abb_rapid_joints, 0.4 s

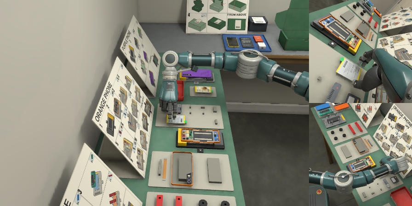R joints 92 27 -94 41 131 -90 -91, 650 -149 47, 0 2 -100, -25 97 2, 45, tips 15 17 125, 24 77 126, 6 77 125, -10 40 66, -22 39 60. Torso joints 559. Base. Camera 378 825 833, 27 -76 -59, -94 -33 -2
MoveAbsJ [92.2,27.3,-94.2,41.0,131.4,-89.6,-91.4], vmax, fine, tool0;
g_MoveTo 45.0;
Set_thumb [15.2,16.9,124.5];
Set_index [24.0,77.0,125.7];
Set_middle [6.1,76.8,125.2];
Set_ring [-9.7,40.2,66.0];
Set_little [-21.7,39.0,59.9];
Set_torso [558.8];
Set_base [0.0,0.0,0.0];

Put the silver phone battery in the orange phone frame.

MoveAbsJ [91.9,29.0,-94.4,44.8,130.9,-88.0,-90.0], vmax, fine, tool0;
g_MoveTo 45.2;
Set_thumb [15.2,16.7,124.5];
Set_middle [6.1,77.3,125.1];
Set_ring [-9.7,40.4,66.0];
Set_little [-21.4,38.8,59.9];
Set_base [0.1,0.1,0.0];
